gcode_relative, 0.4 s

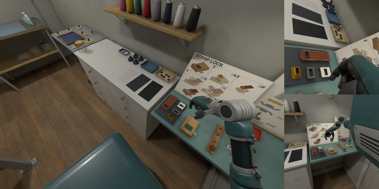R 482 80 160, 0 0 -100, 53 85 1, 28, tips 15 17 125, 15 76 126, 6 44 74, -10 40 67, -21 39 60. Base. Camera 103 54 656, 41 46 -79, 75 -66 0

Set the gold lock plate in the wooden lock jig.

G91 G1 X-17.0 Y50.4 Z-33.4 A0.4 B-0.2 C24.6 S24.1
M100 (thumb) -0.1 1.3 0.0
M100 (index) -0.6 0.0 0.1
M100 (middle) 0.2 0.3 -0.4
M100 (ring) 0.1 -0.2 -1.9
M100 (little) -0.3 1.1 -0.1
